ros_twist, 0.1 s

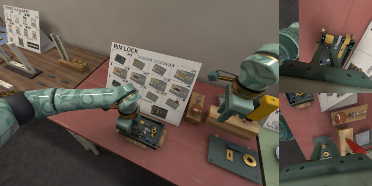R 405 -284 183, 1 1 -100, 91 -42 0, 28. L 424 40 50, 0 0 -100, 91 -42 0, 28. Base. Head 0 48. Camera 164 0 565, 67 0 -74, 0 -100 0

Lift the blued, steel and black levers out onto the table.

right_twist: {linear: {x: 0.000, y: 0.000, z: 0.000}, angular: {x: 0.00, y: 0.00, z: 0.00}}
right_gripper: {position: 0.028}
left_twist: {linear: {x: 0.017, y: -0.011, z: -0.037}, angular: {x: 0.00, y: 0.00, z: 0.00}}
left_gripper: {position: 0.028}
cmd_vel: {linear: {x: 0.000, y: 0.000}, angular: {z: 0.00}}
head: {pan: 0.00, tilt: 0.00}
